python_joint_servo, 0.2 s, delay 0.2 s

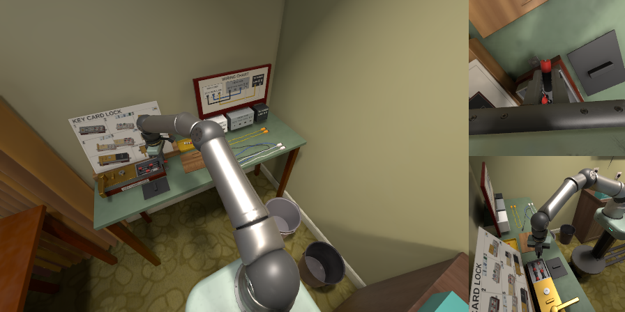R joints 6 67 44 56 -43 70 -33, 713 150 871, 0 0 -100, -91 42 0, 12. Torso joints 518. Camera 4 112 1531, 62 -32 -72, -47 -88 0
arm.servo_j([0.100, 1.177, 0.760, 0.973, -0.742, 1.223, -0.583])
arm.gripper.move(0.012)
torso.move(0.518)

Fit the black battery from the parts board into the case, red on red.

arm.servo_j([0.012, 1.248, 0.790, 0.835, -0.783, 1.278, -0.879])
arm.gripper.move(0.000)
